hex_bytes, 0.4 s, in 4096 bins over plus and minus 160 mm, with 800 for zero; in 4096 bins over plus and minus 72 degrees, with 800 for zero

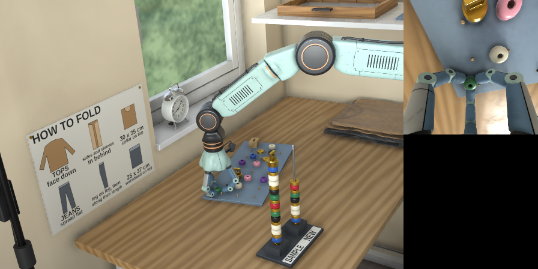R -32 810 1404, 0 100 0, 38 0 -92, 20, tips 0 -19 133, 15 9 133, -16 9 133. Base. Camera 817, -4 40 92, 99 10 0

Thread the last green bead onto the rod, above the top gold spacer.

7FC8047B2800800800F8A8008237EE7D57E87E982D7E87E9800800800
